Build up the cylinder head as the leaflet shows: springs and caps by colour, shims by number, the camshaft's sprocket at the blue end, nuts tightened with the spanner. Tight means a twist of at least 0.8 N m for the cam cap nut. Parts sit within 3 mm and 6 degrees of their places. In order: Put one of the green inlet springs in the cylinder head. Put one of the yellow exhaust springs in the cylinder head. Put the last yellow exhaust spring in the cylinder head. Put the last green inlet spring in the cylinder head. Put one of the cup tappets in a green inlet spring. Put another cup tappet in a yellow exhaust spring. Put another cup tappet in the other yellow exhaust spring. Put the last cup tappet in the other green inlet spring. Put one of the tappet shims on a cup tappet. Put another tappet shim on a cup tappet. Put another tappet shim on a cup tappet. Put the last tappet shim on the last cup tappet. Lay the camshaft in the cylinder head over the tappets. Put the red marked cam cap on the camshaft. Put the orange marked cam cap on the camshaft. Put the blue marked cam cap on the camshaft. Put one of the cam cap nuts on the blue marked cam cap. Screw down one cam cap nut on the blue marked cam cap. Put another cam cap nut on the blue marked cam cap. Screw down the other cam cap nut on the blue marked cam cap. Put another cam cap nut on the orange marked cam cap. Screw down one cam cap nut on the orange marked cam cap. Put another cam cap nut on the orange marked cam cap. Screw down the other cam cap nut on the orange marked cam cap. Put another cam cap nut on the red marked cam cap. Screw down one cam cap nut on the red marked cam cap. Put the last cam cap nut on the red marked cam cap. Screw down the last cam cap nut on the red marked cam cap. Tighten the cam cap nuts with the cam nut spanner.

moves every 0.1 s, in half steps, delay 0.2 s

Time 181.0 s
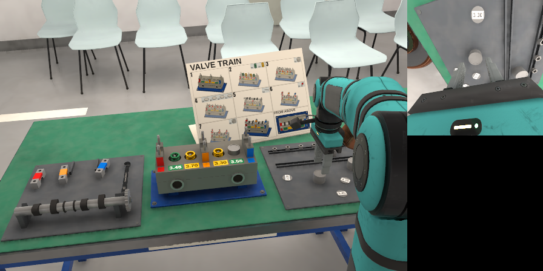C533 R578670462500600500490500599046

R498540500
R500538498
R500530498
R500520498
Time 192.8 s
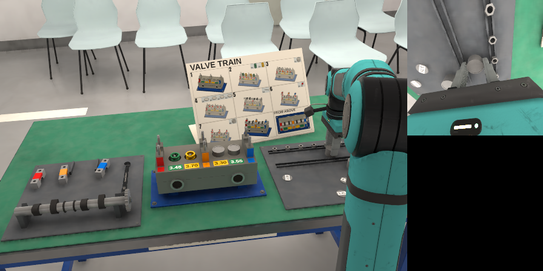C533 R595678495500600501490499599034

R459386488
R434376481
R414376475
R394386471
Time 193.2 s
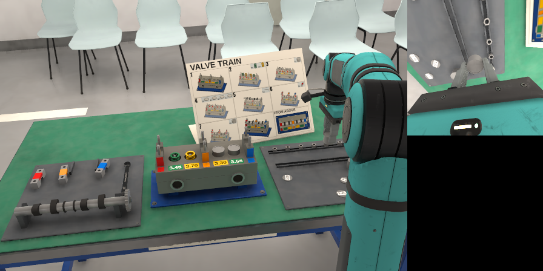C533 R589660493500600501490499599034

R385394468
R377404465
R373410465
R369416462
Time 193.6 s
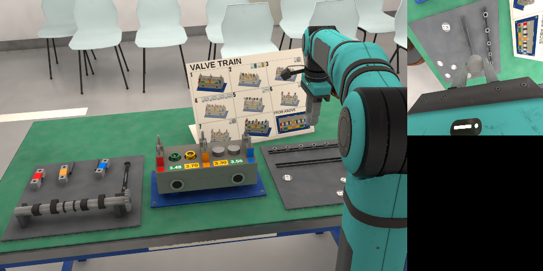C533 R569641488501600501490499599034

R365420462
R363426462
R361428461
R361432461
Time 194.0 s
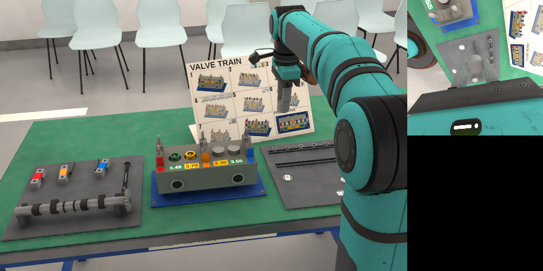C533 R546627481501600501490499599034

R361432461
R361432461
R361432461
R363434462
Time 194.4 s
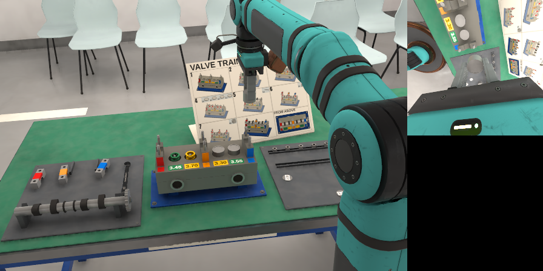C533 R521614475501600501490499599034

R369442464
R385472468
R402514472
R426570478
